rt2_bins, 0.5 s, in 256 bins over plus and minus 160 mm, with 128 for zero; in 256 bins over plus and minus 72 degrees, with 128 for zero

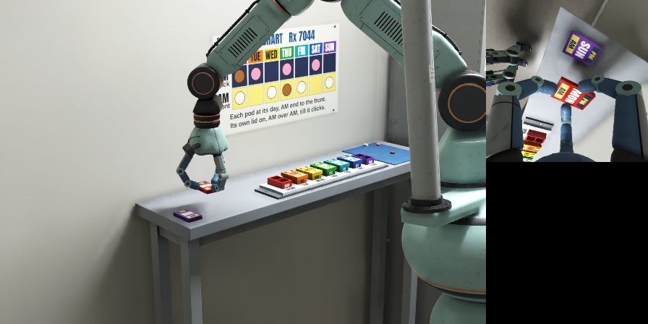R 407 350 906, 1 0 -100, 100 -5 1, 38, tips 0 -25 132, 24 13 133, -25 13 133. Base. Camera -861 1261 1416, 75 -60 -28, -63 -78 -2

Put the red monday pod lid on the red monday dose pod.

0 126 58 133 128 128 131 214 128 128 128 128 128 128 128 128 128 128 128 128
